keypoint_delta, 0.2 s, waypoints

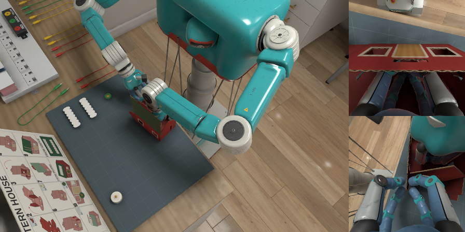R -63 958 583, 54 75 -38, -84 50 -21, 15, tips 0 -13 120, 13 0 120, 0 15 121, -13 0 120. L -36 995 496, -2 100 -2, 100 2 6, 0, tips 0 4 122, 6 0 122, 0 -5 122, -6 0 122. Base. Camera 1017, 3 88 47, 100 -4 0

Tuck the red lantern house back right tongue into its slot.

R492487505495501497503497500t500501500i500500500m500500500r500500500 L500511499501500500501500500t500472477i462500463m500537462r538500462 B500500500
